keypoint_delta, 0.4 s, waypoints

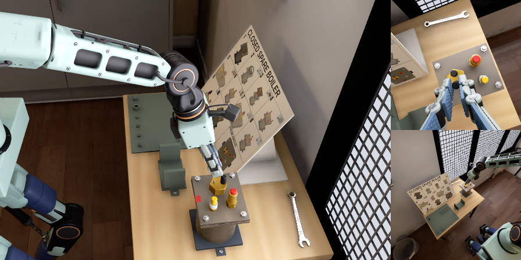R 81 732 626, 34 94 2, 7 0 -100, 12. Base. Camera 1735, 3 70 71, 100 -5 0

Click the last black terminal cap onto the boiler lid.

R500511501501500486499500510 B500500500
